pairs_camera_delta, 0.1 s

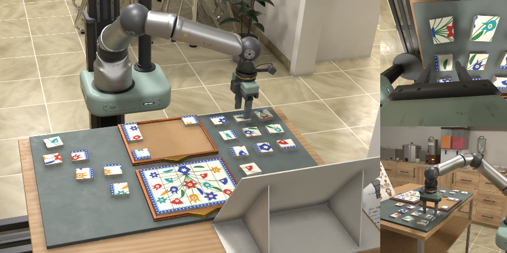R 173 -54 1995, -5 84 54, 35 52 -78, 58. Base. Camera 1069, 5 -84 -54

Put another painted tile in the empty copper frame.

position x=-1 y=+6 z=+2
